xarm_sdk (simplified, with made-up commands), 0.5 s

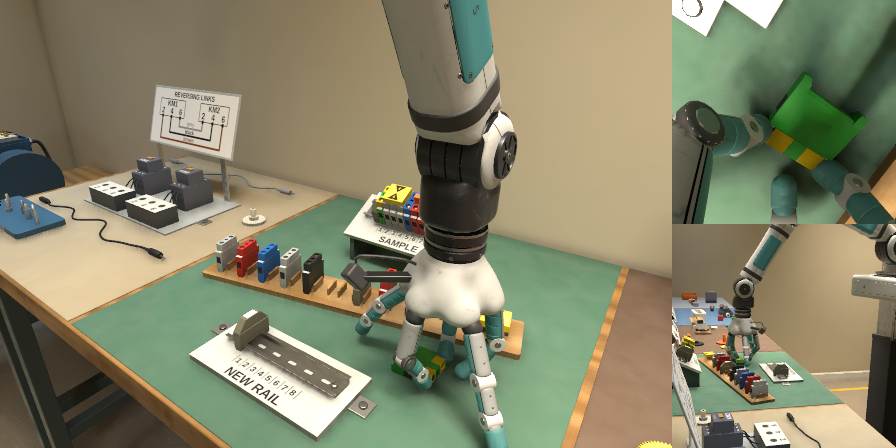R 554 -267 867, 0 -1 -100, 73 -69 1, 34, tips 0 -26 147, 102 -34 137, 16 22 147, -13 18 146, -102 -33 138. Camera 144 -244 1220, 89 21 -41, 23 -97 -1
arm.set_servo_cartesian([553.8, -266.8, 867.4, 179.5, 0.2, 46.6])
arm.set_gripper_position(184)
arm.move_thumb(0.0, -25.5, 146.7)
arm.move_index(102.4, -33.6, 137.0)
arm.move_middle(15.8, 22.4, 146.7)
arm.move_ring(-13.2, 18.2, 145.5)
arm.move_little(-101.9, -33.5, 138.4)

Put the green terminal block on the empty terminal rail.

arm.set_servo_cartesian([553.6, -266.7, 901.8, 179.4, 0.2, 46.6])
arm.set_gripper_position(104)
arm.move_thumb(0.0, -21.9, 145.3)
arm.move_index(102.0, -33.6, 137.2)
arm.move_middle(13.7, 18.0, 145.1)
arm.move_ring(-12.7, 18.5, 145.2)
arm.move_little(-106.7, -35.1, 134.2)
